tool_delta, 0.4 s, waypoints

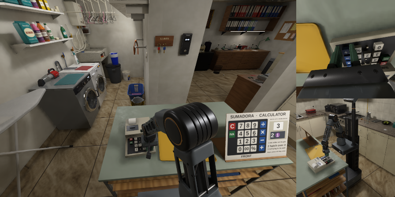R 8 646 370, 0 100 0, -99 0 -14, 23. Base. Camera 702, 0 57 82, 100 0 0

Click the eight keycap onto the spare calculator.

R505347485496522541500 B500500500
